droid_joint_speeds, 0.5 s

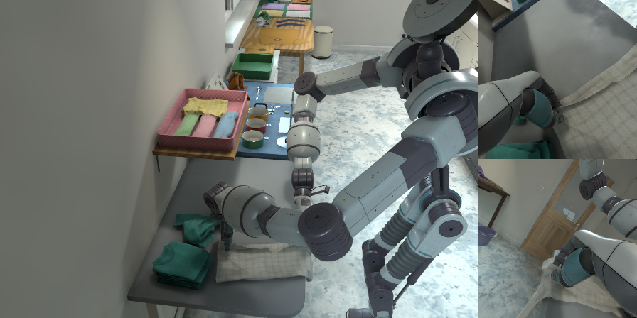R joints 77 31 -118 108 59 5 -9, 382 158 779, -1 50 -87, -4 87 50, 2, tips 23 48 153, 30 71 154, 6 69 154. L joints 73 41 -82 82 79 -63 -42, 676 214 776, -6 38 -92, -14 91 38, 5, tips 22 -45 154, 29 -71 154, 6 -70 154. Torso joints 537. Base. Camera 456 1285 1892, 13 -82 -56, -99 -15 -1

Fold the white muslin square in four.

[-0.05, 0.07, 0.04, 0.06, -0.02, -0.04, -0.04, 0.87, -0.002, -0.006, -0.001, 0.000, 0.003, 0.001, 0.000, 0.006, -0.002, 0.01, -0.05, 0.01, -0.04, 0.00, -0.01, 0.01, 0.87, -0.002, 0.000, -0.002, 0.001, 0.000, 0.001, 0.000, -0.003, 0.001, 0.000, 0.000, 0.000, 0.000]
